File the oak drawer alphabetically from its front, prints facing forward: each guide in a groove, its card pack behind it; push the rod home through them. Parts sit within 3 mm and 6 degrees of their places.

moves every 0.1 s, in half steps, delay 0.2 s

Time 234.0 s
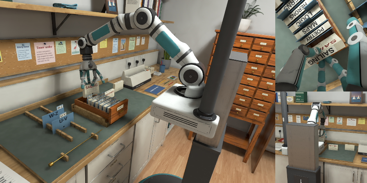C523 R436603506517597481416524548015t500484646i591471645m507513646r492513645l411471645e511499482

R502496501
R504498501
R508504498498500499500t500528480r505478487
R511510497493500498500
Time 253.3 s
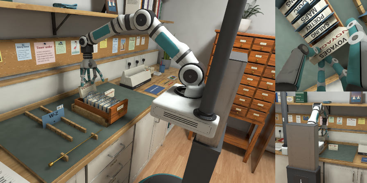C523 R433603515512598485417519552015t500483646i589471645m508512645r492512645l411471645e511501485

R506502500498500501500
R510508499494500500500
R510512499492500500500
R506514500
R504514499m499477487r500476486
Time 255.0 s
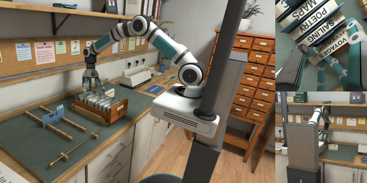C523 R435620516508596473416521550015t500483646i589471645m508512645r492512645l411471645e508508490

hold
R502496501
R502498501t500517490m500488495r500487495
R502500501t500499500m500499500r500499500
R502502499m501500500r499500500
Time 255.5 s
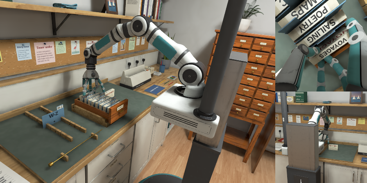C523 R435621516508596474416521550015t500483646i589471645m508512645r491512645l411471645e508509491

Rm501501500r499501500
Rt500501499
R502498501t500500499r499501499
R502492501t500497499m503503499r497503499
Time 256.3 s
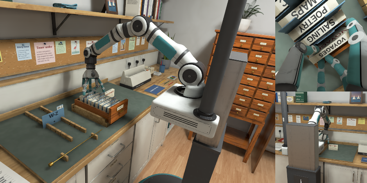C523 R435619516508596473416521550024t500478646i589471645m511516645r489515645l411471645e508508491

R481446464506500505500t500500501i516495490m501502501l487496492
R465454438510498505500i513496491l487496491
R450476417515498508500i510497493m501501501r499501500
R440496403517500509500t500503500i509497493m499498501r501498501l490497492
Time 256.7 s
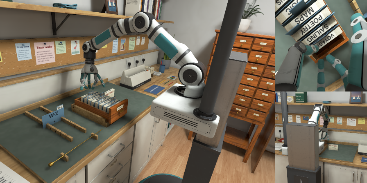C523 R432610512507597475416519550029t500477646i600467639m513518646r487518646l401468639e510503487

R439502399517500509500t500505500m498497501r502497501
R439504401518498511500t500505500m497496500l495498496
R442504403518500511500t500505500m497495500r504495500
R442508405518500511500t500503498m498497498r503497498
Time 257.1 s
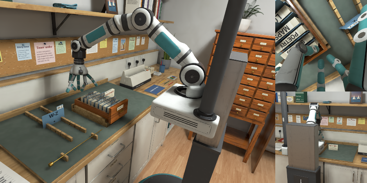C523 R419607492501599488415507551026t500479647i612464630m512517647r487517647l390464631e507500475

R443518407516500510500t500511494i498501502m494491495r507491494l504501504
R455526426513500509500t500501500i500500499m500499500r501499500l500500501
R477534457508500506500t500505498i499501501m497495498r503495498l502501502
R492528481t500509495i495502504m494492495r506492495l503501503
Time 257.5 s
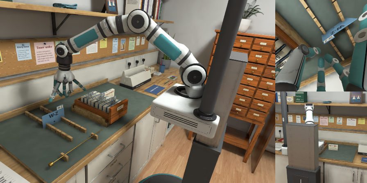C523 R406610471494600501414494551013t500486644i613463629m509512645r492512645l387463629e502504462

Rt500497502i501500499m501502501r499502501l499500498
Rt500498502i501500500m500501501r500501501l498499498
Rt500492505i503499497m502505503r498506503l496499496
R502498501m501503502
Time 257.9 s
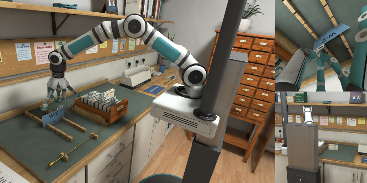C523 R402616465491599505415490551005t500490643i610465631m508508644r493508644l390464632e499508458

R501506502t500500502m499500502r500500502l499500499
R501522502t500504501m498498501r502497501
R502532501t500505500m497496500
R502532501t500506500m496495500r503495500
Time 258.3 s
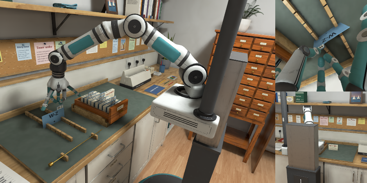C523 R402617465491599505415490551012t500486647i612464629m509511647r492512646l387463629e499508459

R504522499t500506500m496495500r504495500
R502508499t500505500m495494502r505494502
Rt500506496i500500501m494493497r506493497l501500501
Rt500517487i498500502m488485486r512486486l505501504
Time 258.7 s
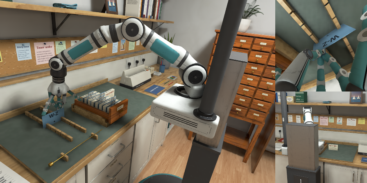C523 R402623465491599505415490551003t500492648i612464629m507508648r493508648l387463629e497512459

Rt500527477i495501505m483478475r517478475l506502505
Rt500529476i494502505m482477475r518478475l506502505
R504486501t500526478i494502505r517477477l506502505
R504466501t500525479i494502505l506502505
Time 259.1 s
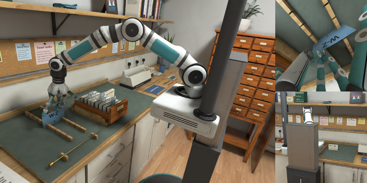C523 R402624465491599505415490551000t500495645i611464631m506507648r494507648l391464632e497512459

R504438501i494502505l506502504
R505412503i494502504l506502504
R515408521t500524480i494502504l506502504
R532426551497500503500i496501503l507502504
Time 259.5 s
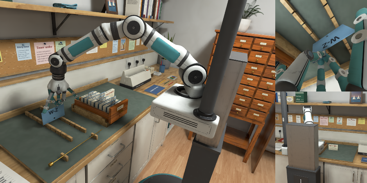C523 R402617465491599505415490551000t500496644i604466637m505507648r494507647l398467638e499508459

R548452577495500506500i494502503l507502504
R556474590496502507500i496501502l507502504
R559488593496502507500i499500501l505502503
R560494595496500507500i497501502
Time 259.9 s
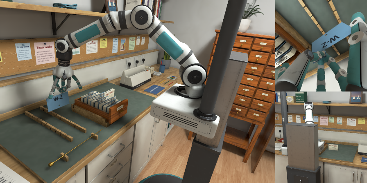C523 R408601475488599503415488551000t500496644i598468641m505507648r494507647l405469642e508497463

R560496595496500507500i497501501r517477478l502501501
R560496595496500507500i503499498
R559496593496500507500
R556496590495500506500
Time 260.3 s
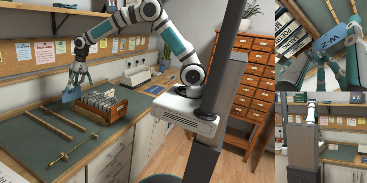C523 R420600496482598500416485552000t500496644i592470645m505507648r494507647l410471645e517489471

R548496575495500506500
R535496554497500505500
R522496531
R510498514
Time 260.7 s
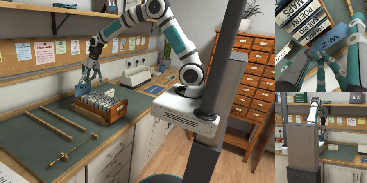C523 R432600516477597496417482553000t500496644i599468640m505507648r494507647l411471645e525486480

hold
R502498499
hold
hold
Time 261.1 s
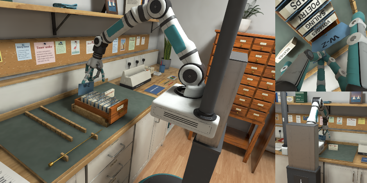C523 R434600519477597496417482553000t500496644i600467640m505507648r494507647l411471645e526486481

R518506490502500506500
R532516482502500508500
R527520486502500506500
R511520497
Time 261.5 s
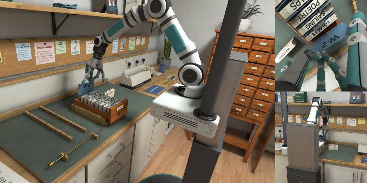C523 R435600518475597496417481552000t500496644i600467640m505507648r494507647l411471645e527485480

R504516507
R503510511
R500508508502500499500
R497508503504500499500
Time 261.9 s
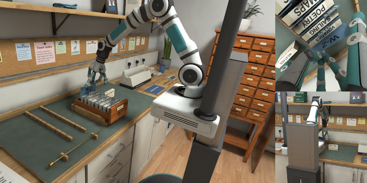C523 R438605517473596497418478552000t500497644i600467640m505507648r494507647l411471645e528484480

R496510495507500496500
R500510487509502495500
R503506491507500496500
R503500497
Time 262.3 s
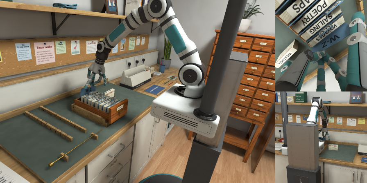C523 R437607518474597500417478552000t500497644i600467640m505507648r494507647l411471645e526485480

R502498501500500500500
hold
R504500499t500519486m487481484r513482485
R500514494505500496500t500507496m495493496r505494496
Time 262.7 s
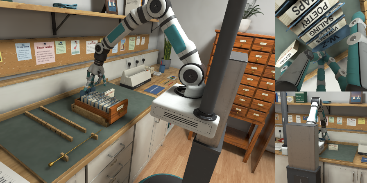C523 R437608516476597503417478551000t500497644i600467640m505507648r494507647l411471645e525485479

R497528490511500495500t500499500m500500499r499500500
R497532490509500495500m500500499
R499530496505502496500t500499499m500500499r500500499
R502518499m500500499r500500499
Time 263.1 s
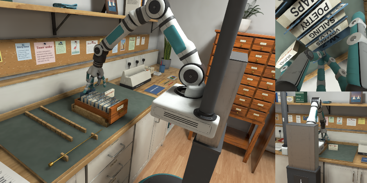C523 R436611515478597507417478550001t500496645i600467640m506509649r494509648l411471645e523487478

Rt500498499m501501499r499502499
Rt500493501i504499497m503504499r498503499l492497496
R502496501t500490502i508497493m502503499l487496492
R502494501t500493502l485495491
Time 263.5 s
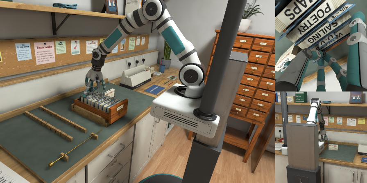C523 R436616515480598509417478551005t500494644i600467640m507510648r492510648l411471645e521489478

R502488501i506498495m500501500r500501500l487496491
R504470501t500500501i506498495m500499500l489496491
R509454510499498498500t500498501i505499496m501501500r499502500l495498495
R532466543493496492500t500494501i510497491m503504500r497504500l493498494
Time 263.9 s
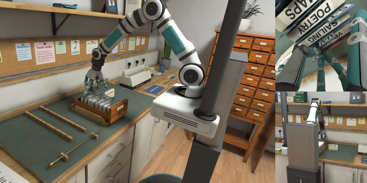C523 R436614515480598509417478551015t500485646i603466637m509513647r491512647l393465635e522487478

R557490579487494483500t500491500i508498492m505507500r495507500
R569504598483494478500t500492500m505507500r495506500
R569514598483492478500i504499496l497499497
R565530591484492480500i502499498
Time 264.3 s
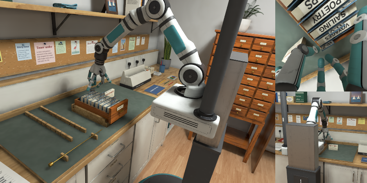C523 R443609524486599504414486549023t500480647i609465633m511516647r489516647l390464632e524487482

R559544578486494481500r499501500
R538550549492498488500l498499498
R516546520496500495500i504499496
R506526505
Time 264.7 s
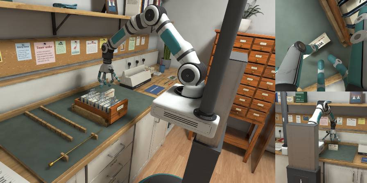C523 R457615543502600491411506545034t500475647i609465633m515520647r485520647l389464631e522496496

Rl499500499
Ri502499498
hold
hold
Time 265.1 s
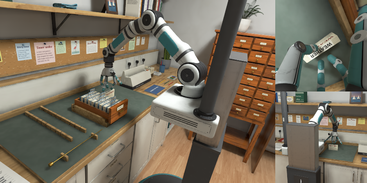C523 R459622546504599489411509545034t500475647i609465633m515520647r485520647l387463629e521500500

Ri504499496
hold
R501498498
Ri502499498
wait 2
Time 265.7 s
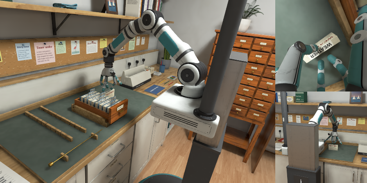C523 R459622546504599489411509545034t500475647i609465633m515520647r485520647l389464631e521500499

R502514501i504499496
R502528501t500502500m499498500r501498500
R502534501t500506500m497496500r504496500
R502528499t500509500m495493500r506493500
R504516499t500506500m494492500r504496500
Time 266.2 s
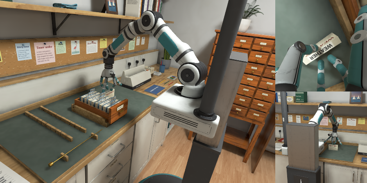C523 R459625546504599489411509545033t500475647i609465633m515520647r485520647l389464631e520502500

R502504499t500506500m497495500r503495500
Rt500503499m499499499r501498499
Rt500514492i502499498m494491493r506490493l501500500
Rt500523485i499500501m489484488r511483488l503501503
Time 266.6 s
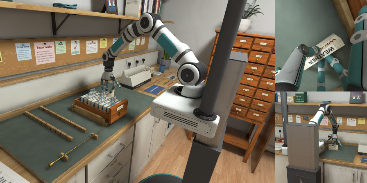C523 R459629546504599489411509545020t500482648i609465633m510514648r490515648l389464631e518504501

Rt500524483i496501503m488482486r512481486l506502505
Rt500524483i494502504m489481486l506502505
R504492499t500525482i494502505m490480486r511479485l506502505
R503472497t500526481i494502504m490479485r512478484l506502504
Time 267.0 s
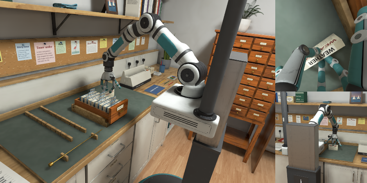C523 R459629546504599489411509545016t500484646i606465635m508514646r492514646l394466635e518504501

R505446494t500527480i494502504m489478484r512477483l504501503
R509414489i497501502
R511390486m490477484r511476483
R502380485502502499500
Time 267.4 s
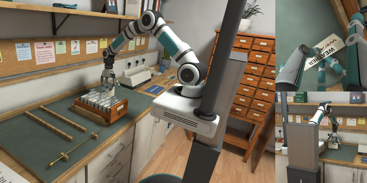C523 R459621545504599490411509545016t500485646i596469642m507514645r492514646l402468641e520501500

R486382488504504501500
R457394488509508502500
R432412483511512501500
R417454460508510500500
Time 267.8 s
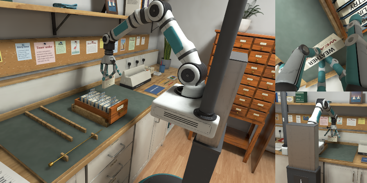C523 R457596542503600492412506547015t500485646i597469642m508514645r492514646l400467640e528489492

R412494437504506499500
R418526422501502498500m491476484r510476483
R426540420501500498500
R434548420499500498500
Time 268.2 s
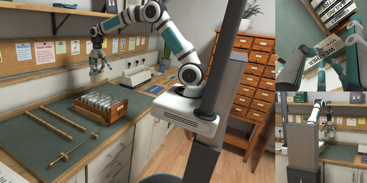C523 R439589532504600498415504553015t500485646i597469642m508514645r492514646l400467640e522491487

R441548422497500497500
R466540437496498495500i503499498m492476484r509475483
R494528458496498495500
R506512479
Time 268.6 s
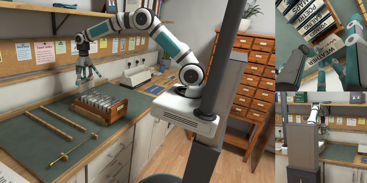C523 R425600514507600497415508553015t500484646i597468642m508514645r493514646l400467640e510500482

hold
R502498501500500500500
R502498501
Rt500529479m493476485r508475484
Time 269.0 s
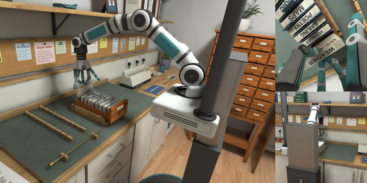C523 R425603510509599496415510552015t500484646i598468641m508513645r493513646l400467640e508502480

R508504498499502496500
R511512497498504494500
R510516497499502496500
R506516498t500528479r507475484
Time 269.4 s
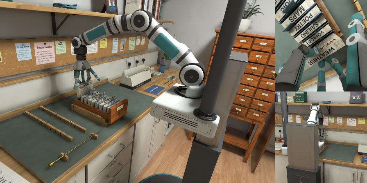C523 R425604510511599495416512553015t500484646i598468641m508513645r492513646l400467640e507503480

R502514499
R502512499m494477485r506475484
R501510498
R500512494
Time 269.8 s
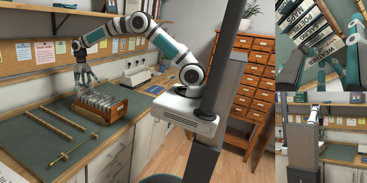C523 R426608509513599495416513553015t500484646i598468641m508513645r492513646l400467640e506504480

R501512496498500501500
R502516501495500504500
R507530510492500507500t500529479m495476486
R510538514488500508500
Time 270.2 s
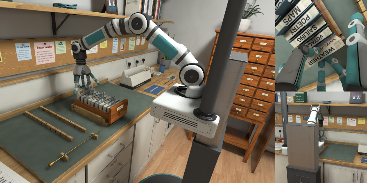C523 R425611508512599494416513553015t500484646i598468641m508513645r492513646l400467640e505506480

R507526510
hold
hold
Rm496477486r505475485
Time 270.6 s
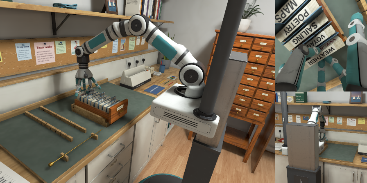C523 R426618510508599488416514552015t500484646i598468641m508513646r492513646l400467640e505508484

R504496501498500501500
hold
R502498501
Rt500516491i501500499m496489494r504489494
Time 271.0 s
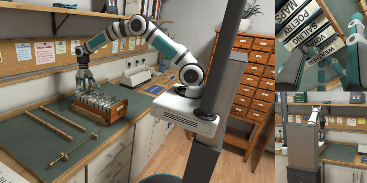C523 R426617510508599487416514552015t500483646i598468641m508513646r492513646l400467640e505508484

Rt500499500i501500500m500499500r500499500
Rm501500500r499500500
Rm501500500r499500500
R504498499t500500499m501500499r499500499
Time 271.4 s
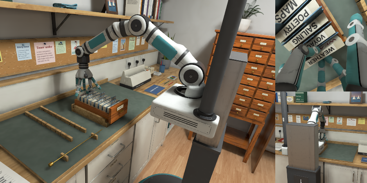C523 R426618510508599487416514552018t500482647i597468642m508514646r492514646l400467640e505508484

Rt500499499i499500501m501500499r499500499
Rt500495499i500500501m504504499r497504499l499500499
Rt500494500i507498495m505504500r495504500l494498495
Rt500494501m504504501l495498496
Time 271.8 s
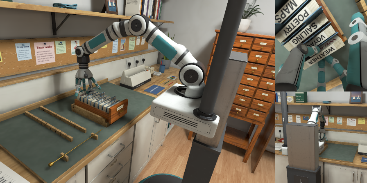C523 R426618510508599487416514552021t500481646i598468641m509515646r490515646l400467640e505508484

Rt500498501i511496491m502502501l488496490
Rt500501501
Ri507498494l492498493
R502496501t500501500
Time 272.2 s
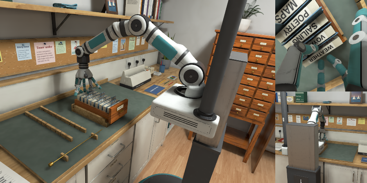C523 R426618510508599487416514552032t500475647i606465635m513519646r486519646l396466637e505508484

R502496501i504499497
R504490501
R504478501
R502470501
